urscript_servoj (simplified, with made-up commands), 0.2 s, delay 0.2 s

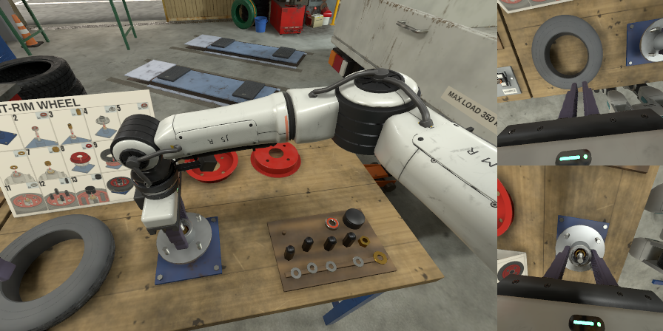R joints 89 -4 -99 81 -89 81 -5, 404 95 907, 0 0 -100, -100 0 0, 50. L joints 109 84 -102 127 96 -95 43, 331 359 998, 0 0 -100, 0 -100 0, 12. Torso joints 393. Base. Camera 149 -13 1363, 68 -11 -72, -16 -99 0
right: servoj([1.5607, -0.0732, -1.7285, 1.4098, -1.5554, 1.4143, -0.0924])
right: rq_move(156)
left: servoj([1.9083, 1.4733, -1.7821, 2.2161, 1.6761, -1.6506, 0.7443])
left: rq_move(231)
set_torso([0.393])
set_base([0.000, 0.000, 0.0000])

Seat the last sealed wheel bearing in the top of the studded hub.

right: servoj([1.5659, -0.0722, -1.7242, 1.4130, -1.5519, 1.4183, -0.0908])
right: rq_move(136)
set_base([0.000, 0.000, -0.0001])
